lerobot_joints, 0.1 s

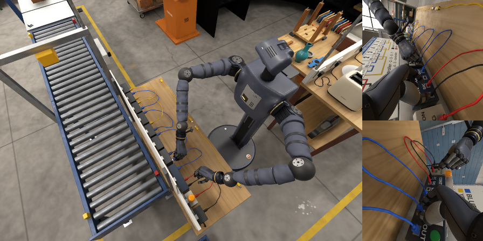R joints 96 17 -126 80 45 -7 9, 665 13 92, 66 2 -75, 0 100 3, 4, tips 16 33 124, 16 59 126, 7 44 64, -10 43 57, -21 41 52. L joints 117 42 -147 94 19 13 29, 627 203 138, 63 -3 -77, 2 100 -2, 14, tips 15 -26 125, 15 -67 125, 7 -43 74, -10 -40 66, -21 -39 59. Torso joints 764. Base. Camera 807 352 1227, -24 -43 -87, -85 52 -2
{"right_j1.pos": 96.3, "right_j2.pos": 17.3, "right_j3.pos": -126.2, "right_j4.pos": 80.4, "right_j5.pos": 44.9, "right_j6.pos": -7.2, "right_j7.pos": 8.8, "right_grip.pos": 4, "right_thumb_x.pos": 15.5, "right_thumb_y.pos": 33.1, "right_thumb_z.pos": 124.2, "right_index_x.pos": 15.9, "right_index_y.pos": 59.2, "right_index_z.pos": 126.1, "right_middle_x.pos": 6.7, "right_middle_y.pos": 44.4, "right_middle_z.pos": 64.2, "right_ring_x.pos": -10.0, "right_ring_y.pos": 42.8, "right_ring_z.pos": 57.2, "right_little_x.pos": -21.5, "right_little_y.pos": 41.1, "right_little_z.pos": 52.0, "left_j1.pos": 116.5, "left_j2.pos": 42.3, "left_j3.pos": -147.4, "left_j4.pos": 94.5, "left_j5.pos": 19.5, "left_j6.pos": 13.3, "left_j7.pos": 28.7, "left_grip.pos": 15, "left_thumb_x.pos": 15.2, "left_thumb_y.pos": -26.2, "left_thumb_z.pos": 124.8, "left_index_x.pos": 15.0, "left_index_y.pos": -67.4, "left_index_z.pos": 125.5, "left_middle_x.pos": 6.6, "left_middle_y.pos": -43.4, "left_middle_z.pos": 74.2, "left_ring_x.pos": -10.3, "left_ring_y.pos": -40.4, "left_ring_z.pos": 65.6, "left_little_x.pos": -21.4, "left_little_y.pos": -38.7, "left_little_z.pos": 59.4, "t1.pos": 764.4, "forward.pos": 0.0, "left.pos": 0.0, "turn_left.pos": 0.0}

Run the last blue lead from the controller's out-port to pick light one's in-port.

{"right_j1.pos": 96.4, "right_j2.pos": 17.2, "right_j3.pos": -126.4, "right_j4.pos": 80.2, "right_j5.pos": 45.0, "right_j6.pos": -7.0, "right_j7.pos": 8.8, "right_grip.pos": 0, "right_thumb_x.pos": 16.5, "right_thumb_y.pos": 49.6, "right_thumb_z.pos": 118.7, "right_index_x.pos": 18.2, "right_index_y.pos": 42.8, "right_index_z.pos": 120.2, "right_middle_x.pos": 6.7, "right_middle_y.pos": 44.4, "right_middle_z.pos": 63.5, "right_ring_x.pos": -10.1, "right_ring_y.pos": 42.8, "right_ring_z.pos": 57.1, "right_little_x.pos": -21.5, "right_little_y.pos": 41.7, "right_little_z.pos": 51.4, "left_j1.pos": 116.5, "left_j2.pos": 42.2, "left_j3.pos": -147.4, "left_j4.pos": 94.4, "left_j5.pos": 19.5, "left_j6.pos": 13.4, "left_j7.pos": 28.7, "left_grip.pos": 14, "left_thumb_x.pos": 15.4, "left_thumb_y.pos": -26.2, "left_thumb_z.pos": 124.8, "left_index_x.pos": 14.9, "left_index_y.pos": -67.7, "left_index_z.pos": 125.5, "left_middle_x.pos": 6.5, "left_middle_y.pos": -43.1, "left_middle_z.pos": 74.0, "left_ring_x.pos": -10.4, "left_ring_y.pos": -40.3, "left_ring_z.pos": 65.6, "left_little_x.pos": -21.2, "left_little_y.pos": -39.1, "left_little_z.pos": 58.7, "t1.pos": 764.4, "forward.pos": 0.0, "left.pos": 0.0, "turn_left.pos": 0.0}
